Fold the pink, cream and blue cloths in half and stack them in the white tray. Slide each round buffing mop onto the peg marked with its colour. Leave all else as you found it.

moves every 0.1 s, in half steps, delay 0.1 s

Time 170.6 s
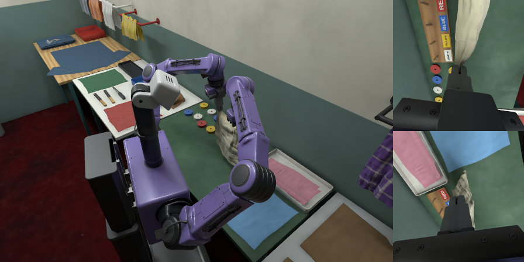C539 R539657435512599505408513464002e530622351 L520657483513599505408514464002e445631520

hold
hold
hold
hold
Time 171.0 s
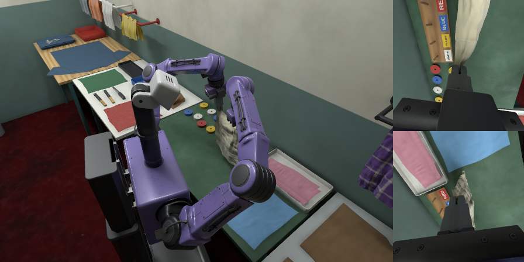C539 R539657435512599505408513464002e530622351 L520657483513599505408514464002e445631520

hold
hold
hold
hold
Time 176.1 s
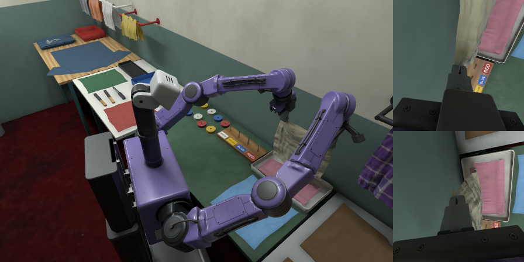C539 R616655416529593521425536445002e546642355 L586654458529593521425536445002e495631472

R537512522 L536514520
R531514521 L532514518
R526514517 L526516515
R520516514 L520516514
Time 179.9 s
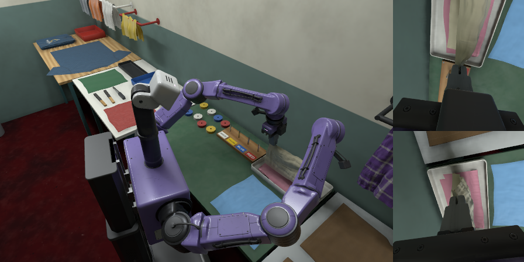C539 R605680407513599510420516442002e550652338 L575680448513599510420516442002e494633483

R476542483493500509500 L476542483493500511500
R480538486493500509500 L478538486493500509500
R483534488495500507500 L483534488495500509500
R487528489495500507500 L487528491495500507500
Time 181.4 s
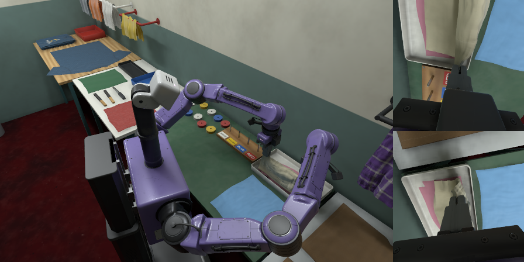C539 R599692403504600503420505441002e550655334 L569692444504600503419505441002e495635486

R505486506502500498500 L507486505502500498500
R509478507504500496500e503500508 L509478507504500496500
R513470511505500493500 L513470511505500493500
R518462514507500491500 L518462514507500491500
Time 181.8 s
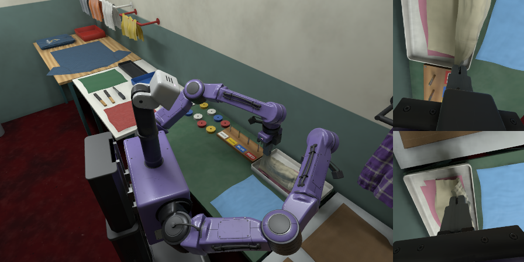C539 R600691403505600503420506441002e550654335 L570690444505600503419506441002e495635485

R524452517507500489500 L524452517507500489500e499492490
R531444521509502489500 L529446523509500489500e501494488
R533440524509502487500 L533440524509500487500
R535440528510500485500 L535440526510500485500
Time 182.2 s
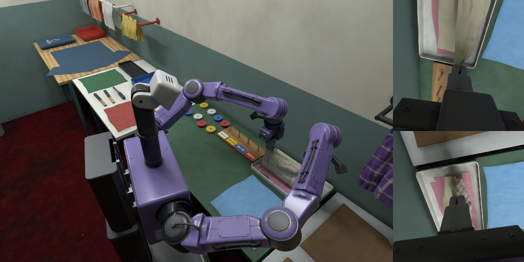C539 R603685405509599507420511441002e550653337 L573685446509599507420511441002e495634484

R537440528512500485500 L537438528512500485500
R537440528512500483500 L537438528512500485500
R539442528512500485500 L539440528512500485500
R542446529512500483500 L542442529512500483500
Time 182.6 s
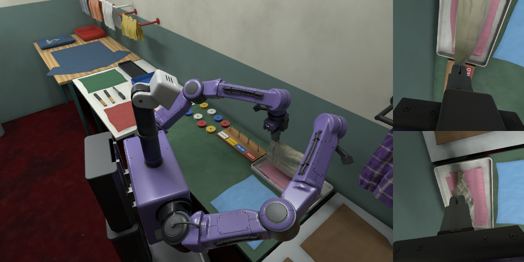C539 R609675410517598513421521442002e549650342 L579674451517598513421521443002e495632480

R542450531512500483500e498494534 L542446531512500483500
R542456531512500483500e498498532 L542450531512500483500
R542460531512500483500 L542456529512500483500
R542466529512500483500 L542460529512500483500
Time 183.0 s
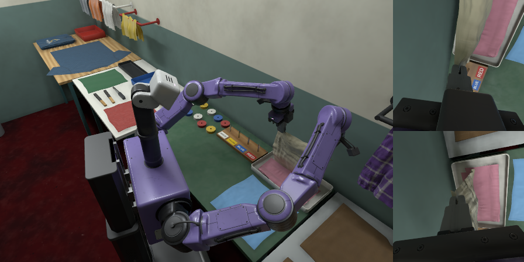C539 R615667414525595519423532444002e549648347 L585666455525595518423531444002e495632477

R539472528512500483500 L540466530512500483500
R537478528512500483500 L537472528512500485500
R535486524510500485500 L535480526512500485500
R531494525510500485500 L533488522511500487500
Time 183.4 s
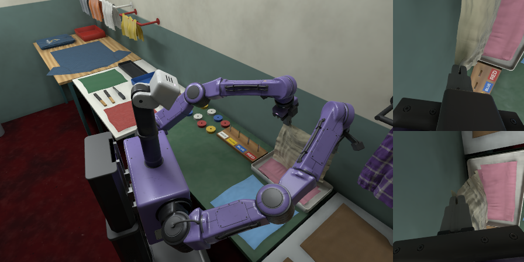C539 R621662419533591525427541446002e549647352 L591660460533591524426541446002e496633474

R529502521509500487500 L528498519509500487500
R524508517509500489500 L524502517507500489500
R520510514507500491500 L520506514507500489500
R515510512505500493500 L515506512
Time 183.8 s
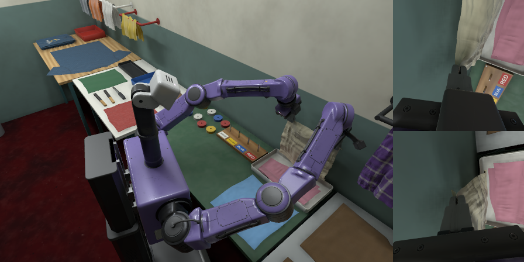C539 R626662422540587529430549448002e549648353 L596659463539587529429549449002e497633472

R511508509503500494500 L511506509505500493500
R507506505 L507504505e503506508
R504504504502500498500
L502502502
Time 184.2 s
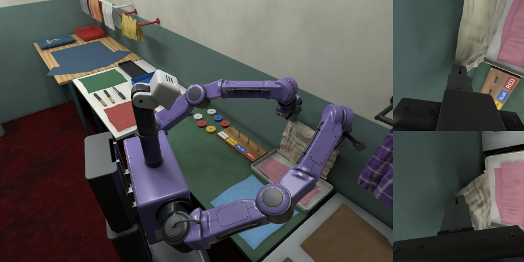C539 R628663424542585531431552450002e549649353 L598660465542585531431553450002e497633473

hold
hold
hold
hold
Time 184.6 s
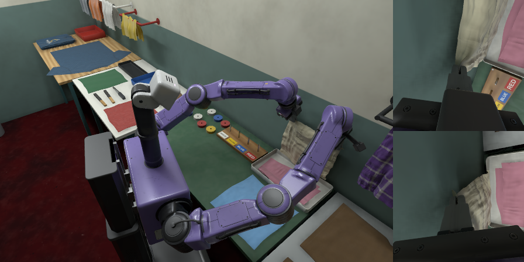C539 R628664424543585531432553450002e549650353 L598661465543585531431553450002e498634474

hold
hold
hold
hold
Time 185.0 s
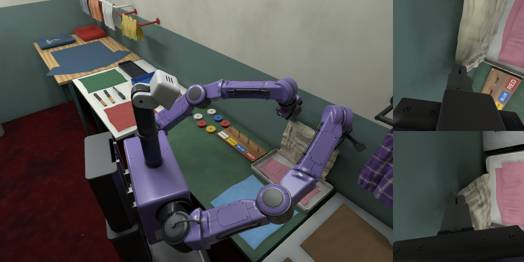C539 R628664424543585531432553450002e549650353 L598660465543585531431553450002e498634474

hold
hold
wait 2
R498502498 L498502500
R498506498 L498506498
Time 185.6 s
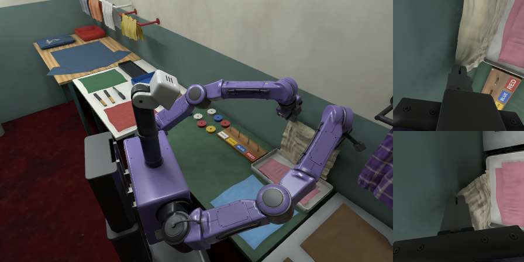C539 R628664424543585531432553450002e549650353 L598660465543585531431553450002e498634474

R496514496 L496514498
R494522497 L494520497498500502500
R489530493498500502500e510518479 L489528493
R485534488496500504500 L485530490496500504500
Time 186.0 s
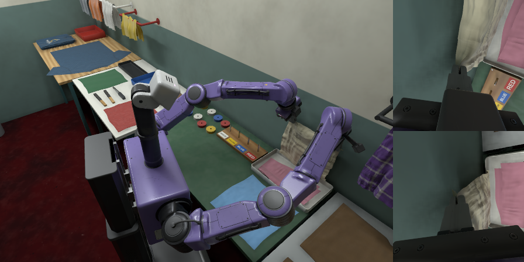C539 R628665424543585531432553450002e550650351 L598662465543585531431553450002e497634475

R474532483495500509500 L474530481495500509500
R467528474491500511500 L465528474491500511500
R458524471491500513500 L458524469489500513500
R456522467490500515500 L454520467489500513500
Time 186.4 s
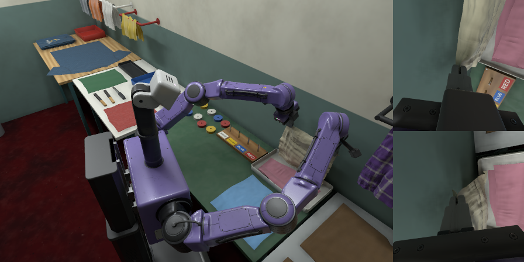C539 R625670421540587529430550449002e551653347 L595667462540587529430550449002e496633477

R454520467490500515500 L454518467490500515500
R454518467490500515500 L454516467490500515500
R454516467490500515500 L454516467490500515500
R454516467488500515500 L454516467490500515500e493496511
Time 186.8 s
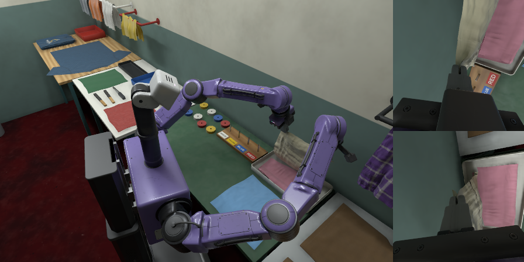C539 R618673416534591525427542446002e550652341 L588670457534591524427542446002e494631479

R454518467488500515500 L456518469488500515500
R456520469488500517500e498502480 L456522469488500515500
R458524471488500517500 L458528471488500517500
R460528470488500517500 L458530471488500517500
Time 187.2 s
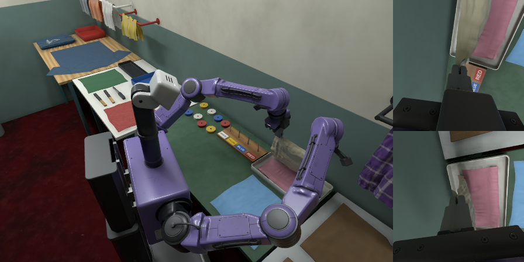C539 R611676411526595519424533444002e549651337 L581672453526595519424533444002e493630481

R463532472488500517500 L463534472488500517500
R465534474486500518500 L465538474486500518500
R467538476486500518500 L467542478486500518500
R469542479486500518500 L469546479486500518500
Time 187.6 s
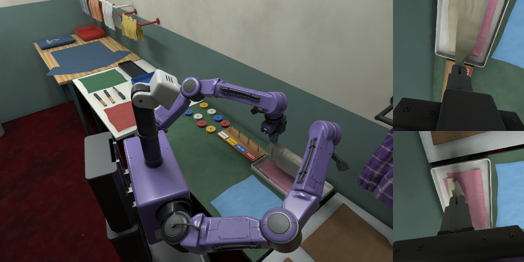C539 R605680407518598513421522443002e549652335 L575677448518598513421522443002e492630482

R476542485488500517500 L476546485490500517500
R483540490490500515500 L485544490492500515500
R491536493493500511500 L491540493493500511500
R496534496495500509500 L496536496493500509500e511522511
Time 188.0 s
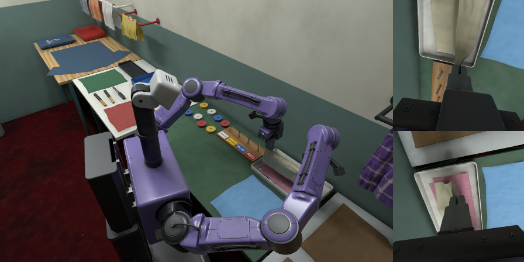C539 R601687404509599507420511442002e549652334 L571684445509599507420511442002e494632483

R498528498 L496530498
R498522500496500504500 L498524498496500504500
R498516500 L498518500
R498512500 L500512500498500502500
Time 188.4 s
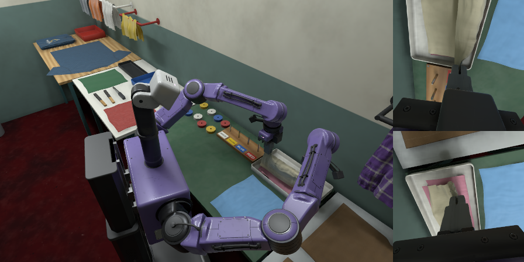C539 R601691404505600504419507441002e550654335 L571689445505600504419507441002e495635485

hold
hold
hold
hold
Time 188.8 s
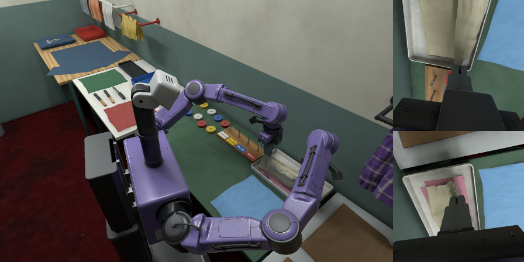C539 R601693404505600503419506441002e550654335 L571691445504600503419505441002e496636485

R502500500 L500502502
R502502502 L500504504
R507506505 L505508506502500498500
R509512511502500498500e505514506 L509512509
R514516515504500496500e507520505 L514518513504500496500
R518520516505500493500 L518522516505500493500
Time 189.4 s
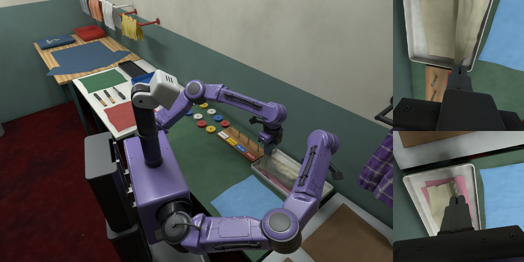C539 R601694404505600503419506441002e550655336 L571692446505600504419506441002e496636485

R522524520505500491500 L522526520505500491500
R525528521507500491500 L525530521507500491500
R527530525507500489500 L527532523507500491500
R529530525507500489500 L529534525507500489500
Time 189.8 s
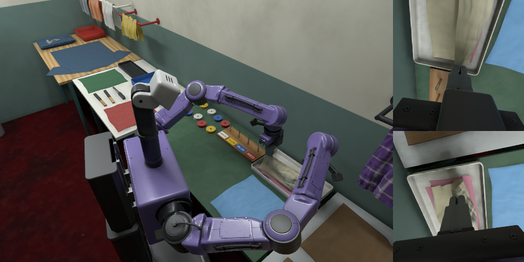C539 R604697407508599506419510442002e551658337 L574695448508599506420510441002e497637486

R529530525507500489500 L531534525507500489500
R529530525509500489500 L529534525507500489500
R529530525509500489500 L529534525507500489500e509518507
R529530523509500489500 L529534523509500489500e509518505
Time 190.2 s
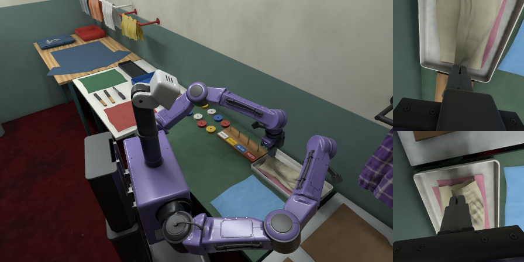C539 R609702411514599510420517442002e552661339 L579701452514599510420517442002e498639486

R527532523509500489500 L527536523509500489500
R527532523509500489500 L527538521509500489500
R522532520507500491500 L522536518507500489500
R518530514505500493500 L516534514
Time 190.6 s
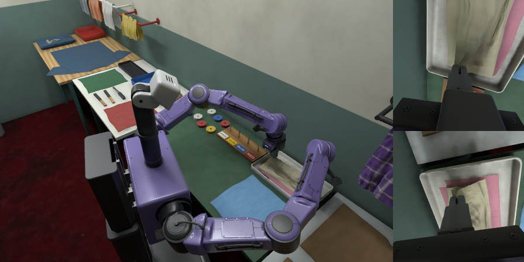C539 R613706414518597514421523443002e553664340 L583705455518597514421523443002e499642487

R509530509 L509534509
R502530504e502520496 L504532504502500498500
R498526500 L500528500
R496522496 L498522496
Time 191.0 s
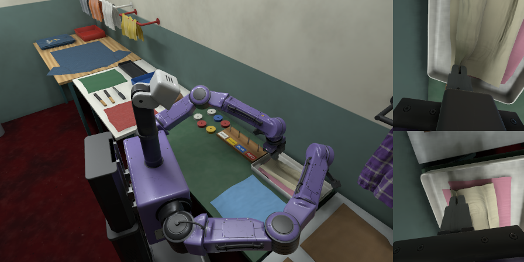C539 R615711416522596516422527444002e554666340 L585711457522596516422527443002e500644487

R495518494 L493516495
R493512495 L491512495
R493508495
L494506497
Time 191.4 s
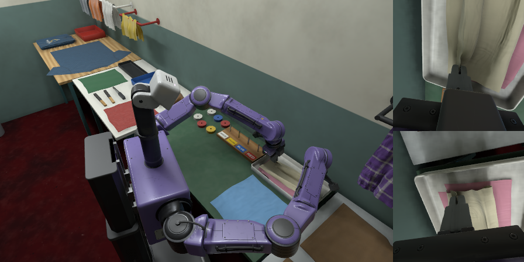C539 R615715416522596516422527444002e554668339 L585715457522596516422528443002e500645487

hold
hold
hold
hold
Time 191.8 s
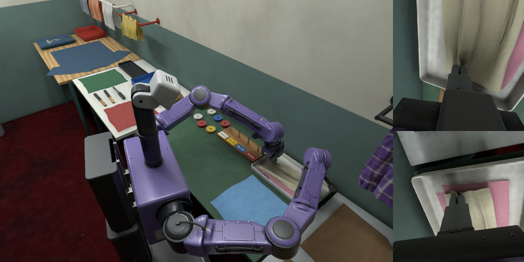C539 R614715415522596516422527444002e554668338 L584715456522596516422528443002e500644487

R500498500502500496500 L502498502502500498500
R502496502503500494500 L502496502504500496500
R504494504505500491500 L504494504505500491500
R507492507509498489500 L507492505507500489500
R509492507509500489500 L509492507509500487500
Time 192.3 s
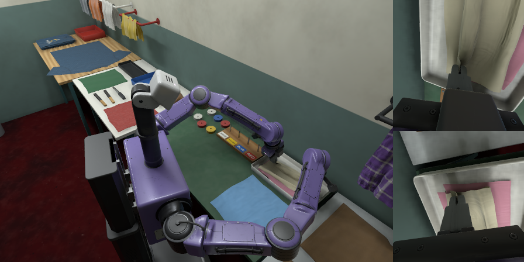C539 R614715416524596517423530444002e553668337 L584715457524596518423530444002e500644487

R511494509509500489500 L511494509509500489500
R511500507505500493500 L511500507505500493500
R509506507500500500500 L511504507500500500500
R507512505495500507500 L507510505493500509500e513524505
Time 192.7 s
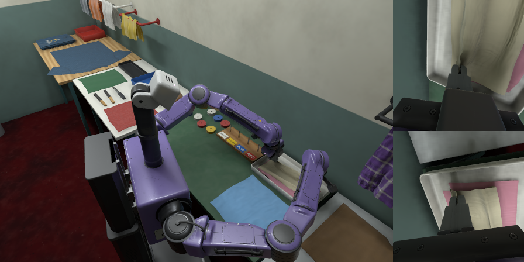C539 R616714417529593521425536445002e553669335 L586714458529593521425536445002e499642487

R502516504488500515500 L502514502488500515500
R498516500483500524500 L498516500483500524500
R496516496477500531500 L496514496479500529500
R493512495477500531500 L494512497477500531500
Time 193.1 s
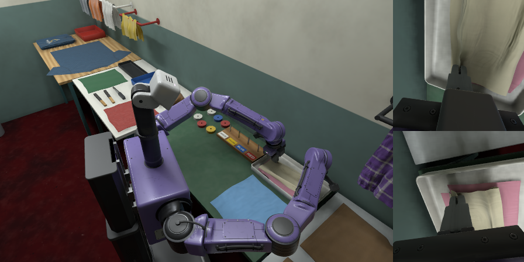C539 R616716417521596516422527443002e554669340 L586716458522596516422527443002e501646487

R494510497479500527500 L493512495479500527500
R494508497484500522500 L496510496482500522500
R496506498488500515500 L496508496488500517500
R496506498491500511500 L498506498491500513500
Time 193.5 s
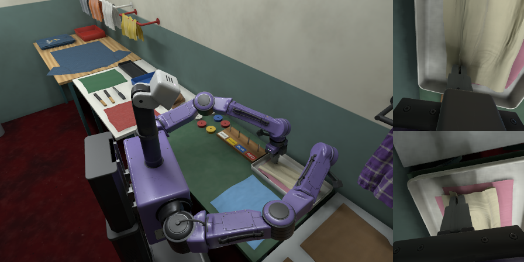C539 R616718417509599506420511441002e554668351 L586718458509599506420511441002e504652486

R498506498493500507500
R498504500496500504500 L500502500496500504500
R500502500 L498502500
hold
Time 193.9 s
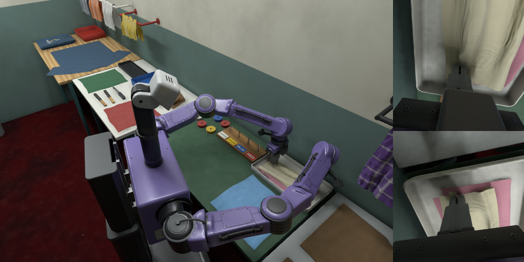C539 R615719416504600502419504441002e554668356 L586718457504600502419504441002e505654485

hold
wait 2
R500502500500500500511 L500502500500500500511
R504502502 L504502504
R507502505500500500512 L509500505500500500505
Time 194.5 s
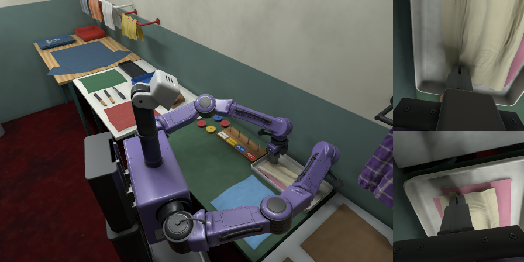C539 R615719417503600502419504441002e554668356 L585718457503600502419504441003e505654485

R509500507 L509498507
R509500507500500500505 L509500507500500500505
R509500505 L507500505
R507500505500500500505 L507500505500500500505
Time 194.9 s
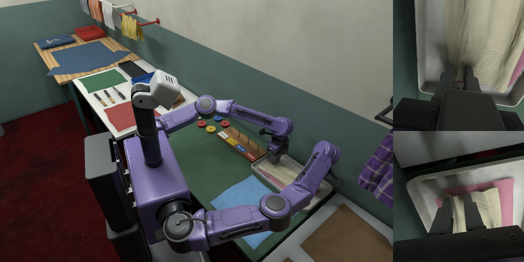C539 R616719417503600502419504441023e554668359 L587718458503600502419504441023e506655484

R507500505 L507500505
R506500503 L506500503
R504500504 L504500504
hold
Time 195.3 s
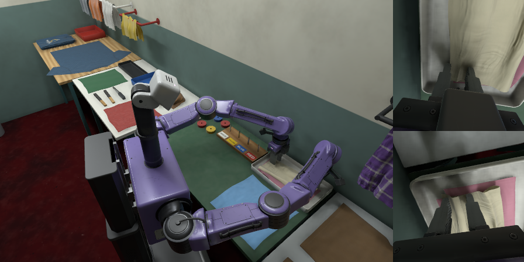C539 R617719418503600502419504441028e553669361 L588718459503600502419503441028e506656484

hold
hold
R500496500 L500496500
R500492500 L500490500
R498482498 L498480498
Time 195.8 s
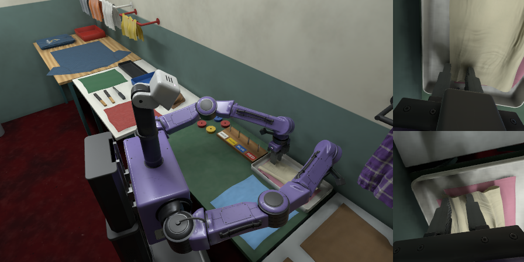C539 R618719418503600502419504441028e553669362 L588719459503600502419503441028e506656483

R493472495e503494492 L493470495
R487460489 L487460489
R478450482 L478450482
R467444474498500502500 L465444474500500502500e481464512
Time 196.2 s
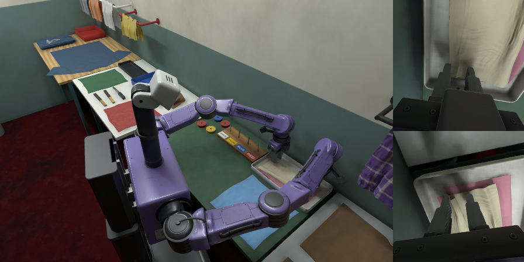C539 R617716418503600502419504441028e553668360 L587715459503600502419503441028e506654483

R454440463498500502505 L452442465500500502505
R440442452 L438444455
R429446444500500502509 L429446446500500502507
R420454437 L421454439498500502500
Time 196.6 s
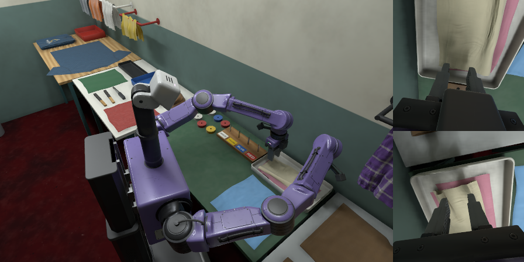C539 R611707413503600502419503441033e553663351 L581706454503600502419503441033e502647486

R414462431498500502505e482480391 L414462435498500502505e464448516
R411472430 L410472434e466452516
R409480430 L410480432498500502503e467458512
R409486430498498504500 L407488430e468460506
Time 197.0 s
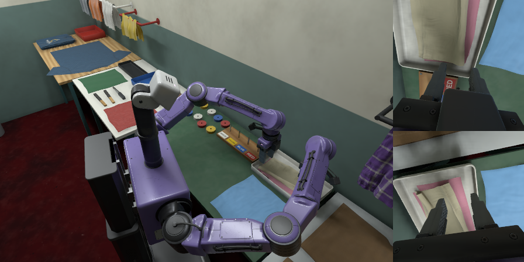C539 R599701403503600502419503441043e551659334 L569700445502600502419503441043e497639488

R409494428 L407496430e472464501
R409504430 L407504430498500502500e476468499
R412512432498500504503 L412512434e479472494
R416522435 L417522439e485478492
